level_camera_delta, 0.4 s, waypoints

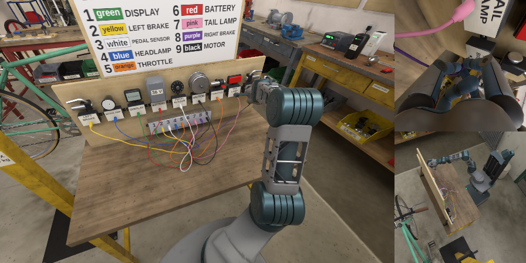R 315 481 799, 24 56 80, 65 -70 30, 4, tips 0 -10 157, 22 0 158, 0 13 157, 23 0 98. Base. Head -27 43. Camera 671, 0 69 73, 100 0 0

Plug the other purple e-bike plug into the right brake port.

R499499503500499500497t500501499i499500500m500498499r500500500 E501500
